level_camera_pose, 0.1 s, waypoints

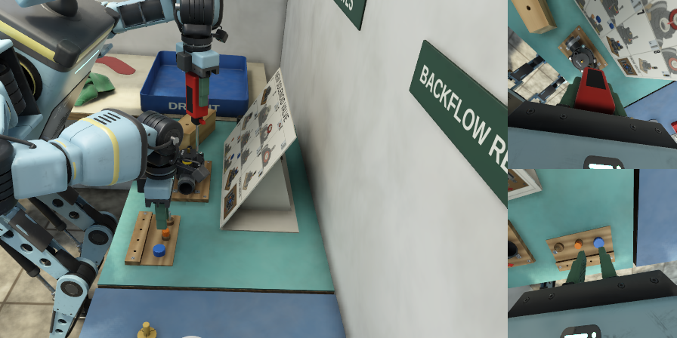R -147 611 732, 0 100 0, 4 0 -100, 24. L -103 438 984, 1 100 0, 64 0 -77, 42. Base. Camera 703, 4 54 84, 100 -8 0
R463653433500600500504500400024 L474610496501600500564500423042 B500500500

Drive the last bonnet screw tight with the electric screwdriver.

R463653433500600500505500400024 L462609508501600500564500423032
